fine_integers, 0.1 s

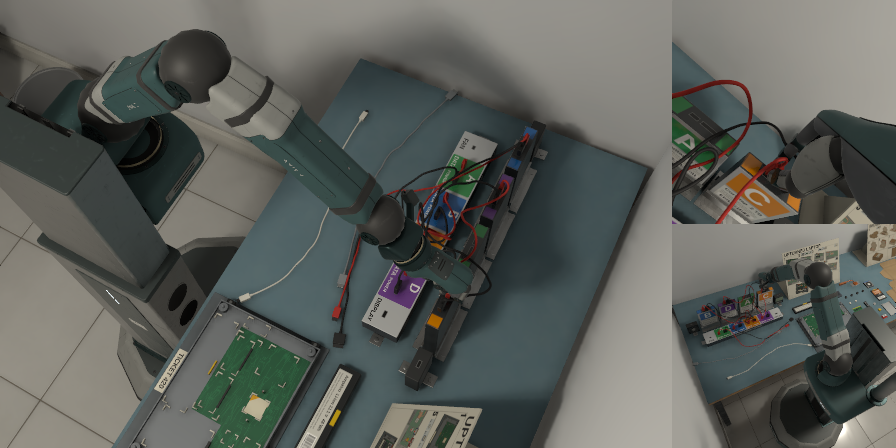R 100 -632 177, 2 -3 -100, 2 -100 3, 0, tips 15 37 124, 18 54 126, 6 45 63. Base. Camera -376 -782 1431, 35 28 -89, 49 -87 -7
9993,-63195,17740,31070,277,254,0,1527,3711,12366,1759,5439,12562,646,4470,6289,0,0,0

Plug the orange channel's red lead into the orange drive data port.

9988,-63221,17665,31069,266,244,36,1721,5014,11893,1841,4023,11939,643,4469,6276,-8,0,-1
